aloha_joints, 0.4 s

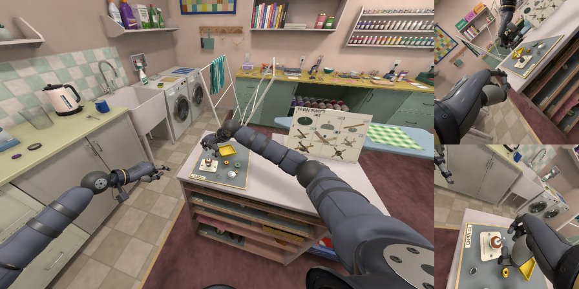R joints 57 34 -55 84 57 -62 10, 651 -145 124, 2 4 -100, 86 50 4, 20, tips 16 21 106, 17 70 107, 6 44 73, -10 40 64, -21 39 58. L joints 43 43 -52 95 80 -40 -25, 585 113 99, 20 -29 -94, -54 77 -35, 0, tips 33 -78 95, 29 -109 121, 6 -40 64, -9 -37 59, -22 -37 54. Torso joints 787. Base. Head -17 40. Camera 131 -25 629, 73 -23 -64, -29 -96 0
[0.759, 0.759, -0.913, 1.655, 1.388, -0.690, -0.437, 0.00, 0.033, -0.078, 0.095, 0.029, -0.109, 0.121, 0.006, -0.040, 0.064, -0.009, -0.037, 0.059, -0.022, -0.037, 0.054, 1.002, 0.591, -0.954, 1.462, 0.987, -1.087, 0.170, 0.21, 0.016, 0.021, 0.106, 0.017, 0.070, 0.107, 0.006, 0.044, 0.073, -0.010, 0.040, 0.064, -0.021, 0.039, 0.058, 0.787, 0.000, 0.000, 0.000, -0.298, 0.698]

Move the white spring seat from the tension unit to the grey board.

[0.758, 0.759, -0.914, 1.656, 1.387, -0.690, -0.435, 0.00, 0.033, -0.079, 0.095, 0.029, -0.110, 0.122, 0.006, -0.040, 0.064, -0.009, -0.037, 0.059, -0.022, -0.038, 0.054, 1.000, 0.537, -0.932, 1.358, 0.985, -1.089, 0.267, 0.22, 0.016, 0.021, 0.106, 0.017, 0.072, 0.107, 0.006, 0.044, 0.075, -0.010, 0.041, 0.066, -0.021, 0.039, 0.060, 0.787, 0.000, 0.000, 0.000, -0.296, 0.698]
